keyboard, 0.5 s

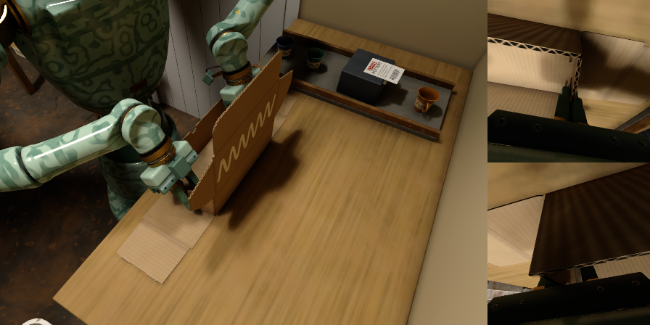R -104 634 367, 47 83 -31, 54 1 84, 30. L 29 628 593, 31 92 -23, 57 0 82, 3. Base. Camera 669, 0 81 59, 100 0 0

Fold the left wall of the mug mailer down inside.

R> d5 s2 x30
